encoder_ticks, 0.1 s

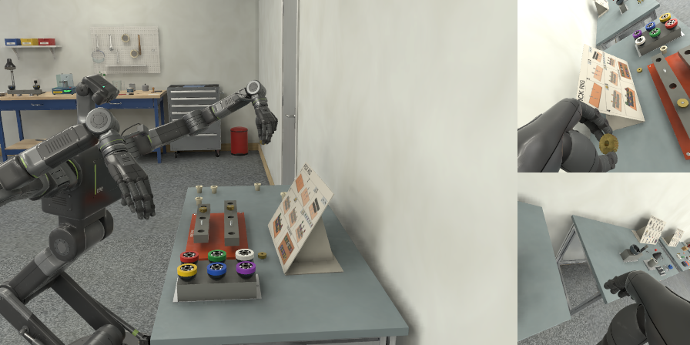R joints 132 71 -94 101 -104 96 -128, 474 -431 321, 0 0 -100, 88 -47 0, 96, tips 15 -12 123, 21 106 124, 4 106 125, -13 107 122, -28 104 102. L joints 116 53 -78 47 109 -96 -48, 556 440 324, 0 0 -100, -65 76 1, 22, tips 15 -27 124, 24 -65 126, 6 -64 125, -10 -43 56, -22 -41 51. Torso joints 227. Base. Camera 1073 -1406 706, -27 93 -26, 96 28 -1
3549,2859,977,3195,867,3142,594,96,15,-12,123,21,106,124,4,106,125,-13,107,122,-28,104,102,3366,2655,1161,2587,3293,959,1505,22,15,-27,124,24,-65,126,6,-64,125,-10,-43,56,-22,-41,51,227,0,0,2048

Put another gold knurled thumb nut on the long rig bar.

3549,2860,977,3197,868,3143,595,96,15,-12,123,21,106,124,4,106,125,-13,107,122,-28,104,102,3363,2671,1162,2625,3290,977,1537,7,17,-44,119,22,-55,123,6,-57,123,-10,-43,56,-21,-41,52,227,0,0,2048
